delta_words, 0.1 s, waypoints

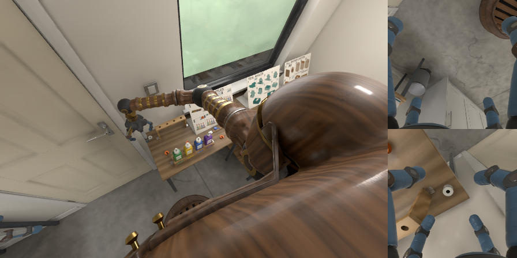R -369 783 498, -3 100 1, -66 -3 75, 114, tips 0 -71 179, 61 0 179, 0 62 179, -63 0 179. L -609 539 -94, 0 100 0, 82 0 57, 195, tips 0 110 179, 110 0 179, 0 -110 179, -110 0 179. Base. Head -35 55. Camera 1732, 0 82 57, 100 0 0

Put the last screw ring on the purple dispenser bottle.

R right 8 up 4 away 18 tipaway 1 ccw 5 close 21t500512500i488500500m500488500r512500500 L right 0 tipaway 0 B499500500 E503500
